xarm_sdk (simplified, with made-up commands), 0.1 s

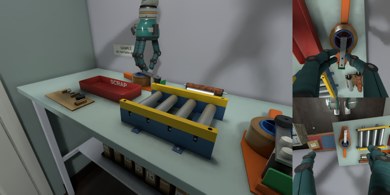R 408 -33 268, 0 0 -100, 0 100 0, 126, tips 0 -75 146, 12 74 147, -12 74 147. L 569 359 81, -2 -1 -100, 98 -20 -1, 17, tips 0 18 146, 12 -17 146, -12 -17 146. Base. Camera 165 56 190, 72 55 -42, 61 -79 0
right.set_servo_cartesian([407.8, -33.1, 268.1, -179.8, -0.2, 180.0])
right.set_gripper_position(850)
right.move_thumb(0.0, -74.9, 145.6)
right.move_index(11.5, 73.6, 146.7)
right.move_middle(-11.5, 73.6, 146.7)
left.set_servo_cartesian([569.4, 359.1, 81.0, -179.1, 0.5, 78.2])
left.set_gripper_position(117)
left.move_thumb(0.0, 17.9, 145.5)
left.move_index(11.5, -16.6, 146.3)
left.move_middle(-11.5, -16.7, 146.2)
base.move(0.0, 0.0, 0.0)

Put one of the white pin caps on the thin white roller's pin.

right.set_servo_cartesian([407.7, -33.1, 268.1, -179.8, -0.2, 180.0])
left.set_servo_cartesian([541.3, 379.3, 100.0, -178.8, 0.1, 78.7])
left.set_gripper_position(118)
left.move_thumb(0.0, 17.6, 145.7)
left.move_index(11.5, -17.4, 146.4)
left.move_middle(-11.5, -16.8, 146.4)
base.move(-0.1, 0.1, 0.0)
